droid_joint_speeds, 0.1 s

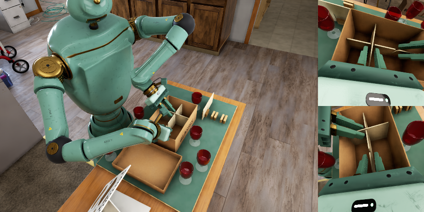R joints 71 33 -59 94 -105 85 -75, 512 -41 79, -12 72 -69, 99 16 -1, 20. L joints 122 5 -124 125 -160 103 106, 475 49 78, 72 13 -68, 17 -99 0, 20. Torso joints 244. Base. Camera 868 -468 759, -48 53 -70, 77 64 -4

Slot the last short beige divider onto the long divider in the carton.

[0.00, 0.00, 0.00, 0.00, 0.00, 0.00, 0.00, 0.82, 0.21, 0.12, 0.20, 0.08, 0.23, 0.01, -0.18, 0.82, 0.001, 0.000, 0.000, 0.00]
